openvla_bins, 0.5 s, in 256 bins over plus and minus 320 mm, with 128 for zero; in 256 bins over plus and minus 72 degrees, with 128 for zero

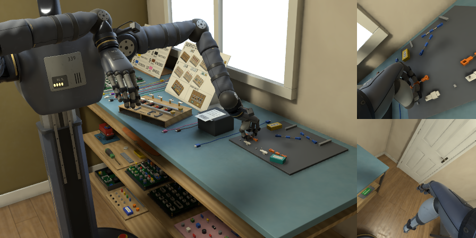R -145 -63 1112, 5 92 40, 53 31 -79, 96, tips 15 -12 123, 21 106 124, 4 106 125, -13 107 122, -28 104 102. L 295 81 1636, 5 92 40, -82 27 -51, 0, tips 18 -36 106, 19 -56 107, 7 -44 65, -10 -41 58, -22 -41 53. Base. Camera 1544, -5 -92 -40

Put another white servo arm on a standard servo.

128 128 128 128 128 128 255 128 128 128 128 128 128 128 128 128 128 128 128 128 128 128 136 127 133 128 128 128 0 128 128 128 128 128 128 128 128 128 128 128 128 128 128 128 128 128 128
